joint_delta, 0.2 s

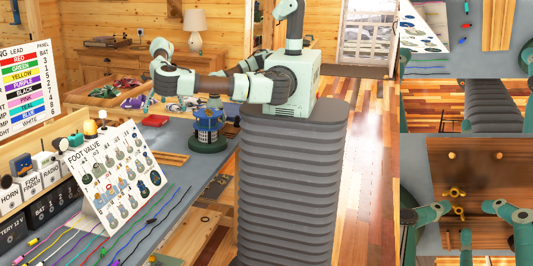R joints 78 59 -102 91 -120 81 -48, 483 -395 832, 0 0 -100, -51 -86 0, 49, tips 0 -33 146, 28 17 147, -28 16 147. L joints 96 30 -80 95 -130 128 -41, 512 135 1083, 0 0 -100, 48 -88 0, 142, tips 0 88 144, 76 -44 143, -76 -44 143. Torso joints 399. Base. Camera -229 1597 1601, 35 -86 -36, -93 -37 -1

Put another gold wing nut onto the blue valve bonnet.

R485494501492498485506501i500500500m500500500 Li500500500m500500500 B500500500
